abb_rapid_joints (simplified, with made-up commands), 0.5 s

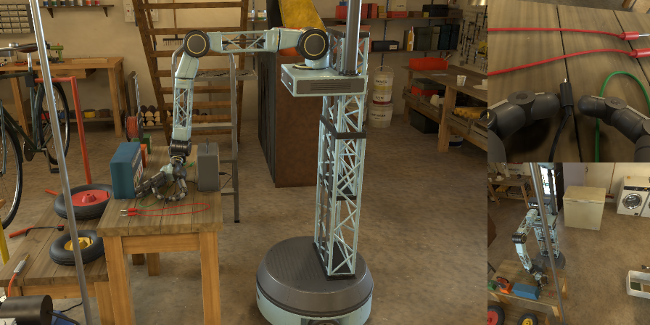R joints -1 84 5 90 -77 -50 87, 712 277 11, 21 80 -56, 98 -16 14, 18, tips 0 -22 158, 30 122 159, 0 20 160, -30 125 157. Torso joints 786. Base. Camera 488 2017 833, -6 -93 -36, -100 7 -2
MoveAbsJ [-1.4,83.8,4.6,89.8,-77.3,-50.0,86.7], v10, fine, tool0;
g_MoveTo 18.2;
Set_thumb [0.0,-21.7,157.8];
Set_index [30.3,122.3,159.2];
Set_middle [0.0,19.7,160.2];
Set_ring [-30.3,124.9,156.8];
Set_torso [785.7];
Set_base [0.0,0.0,0.0];

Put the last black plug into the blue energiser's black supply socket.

MoveAbsJ [-1.3,84.1,4.6,89.6,-77.4,-50.1,86.8], v10, fine, tool0;
g_MoveTo 4.1;
Set_thumb [0.0,-15.2,157.9];
Set_index [30.3,124.3,157.2];
Set_middle [0.0,11.1,160.3];
Set_ring [-30.3,123.9,156.8];
